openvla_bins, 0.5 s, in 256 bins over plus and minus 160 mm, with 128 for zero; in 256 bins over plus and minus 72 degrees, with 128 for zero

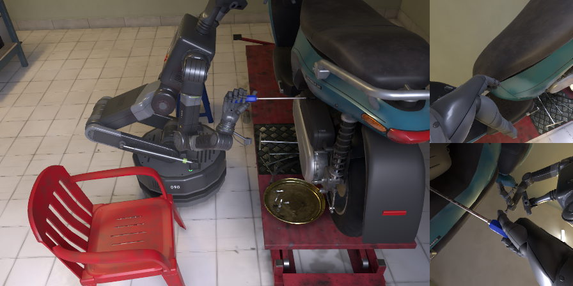R 112 -187 1356, 30 -51 -81, 14 -81 57, 0, tips 63 97 77, 25 41 73, 6 38 72, -11 35 64, -24 37 53. L 268 -593 1558, 4 77 63, -100 2 4, 96, tips 15 12 123, 21 -106 124, 4 -106 125, -13 -107 122, -28 -104 102. Camera 1585, -4 -77 -63

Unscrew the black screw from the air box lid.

130 108 159 35 130 133 0 128 128 128 128 128 128 128 128 128 128 128 128 128 128 128 128 128 128 128 128 128 255 128 128 128 128 128 128 128 128 128 128 128 128 128 128 128
